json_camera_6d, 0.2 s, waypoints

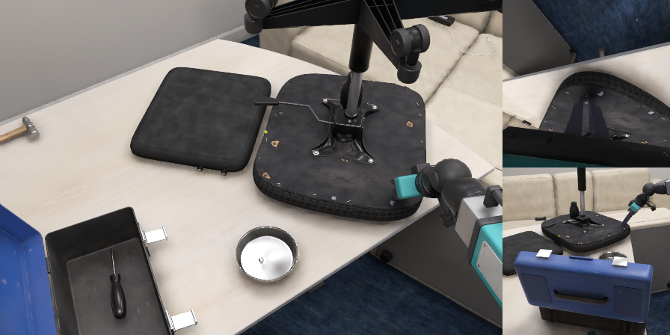R 374 58 1225, -6 15 99, -99 15 -8, 12. Camera 1070, -3 -65 -76
{"arm": {"position": [0.374, 0.058, 1.225], "rotation": [0.159, 0.978, -0.138, -0.986, 0.149, -0.078], "gripper": 0.012}}

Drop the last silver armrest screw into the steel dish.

{"arm": {"position": [0.369, 0.054, 1.216], "rotation": [0.162, 0.977, -0.137, -0.985, 0.152, -0.081], "gripper": 0.009}}
